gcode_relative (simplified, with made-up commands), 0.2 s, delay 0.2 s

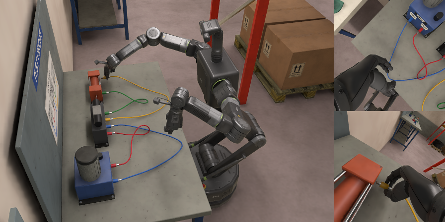R 646 -381 903, 19 1 -98, 2 -100 0, 12, tips 15 32 124, 24 60 125, 6 57 124, -10 43 56, -22 42 50. L 387 357 1112, 4 -69 -72, -19 -72 67, 32, tips 15 -23 124, 24 -70 126, 6 -70 125, -10 -41 66, -21 -39 59. Base. Camera 654 1506 2264, -17 -72 -67, -98 21 1

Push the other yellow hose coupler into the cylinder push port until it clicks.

T1 G91 G1 X4.8 Y0.2 Z-0.2 A0.0 B0.0 C0.0 S0.0
T2 G91 G1 X0.0 Y0.0 Z0.0 A0.0 B0.0 C0.0 S32.1
